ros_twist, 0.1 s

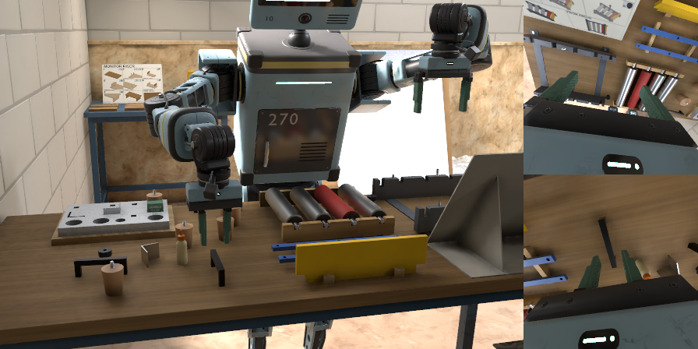R 625 -327 935, -2 1 -100, 5 -100 -1, 38. L 500 244 1184, 0 1 -100, 0 -100 -1, 110. Base. Camera 1656 -442 1363, -94 20 -27, 20 98 1

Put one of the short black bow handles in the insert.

right_twist: {linear: {x: 0.006, y: 0.009, z: -0.050}, angular: {x: 0.00, y: 0.00, z: 0.00}}
right_gripper: {position: 0.038}
left_twist: {linear: {x: 0.000, y: 0.000, z: 0.000}, angular: {x: 0.00, y: 0.00, z: 0.00}}
left_gripper: {position: 0.110}
cmd_vel: {linear: {x: 0.000, y: 0.000}, angular: {z: 0.00}}
